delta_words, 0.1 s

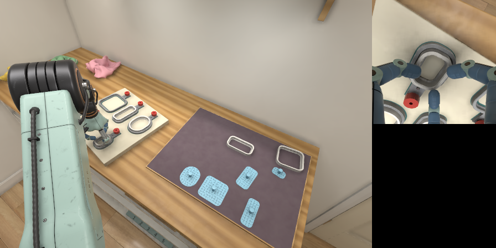R -354 680 549, 0 100 1, -73 -1 68, 41, tips 0 -29 133, 25 14 132, -25 14 132. Base. Camera 1551, 3 72 69, 100 -4 0

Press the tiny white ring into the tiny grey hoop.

R down 9t500500500i500500500m500500500 B500500500
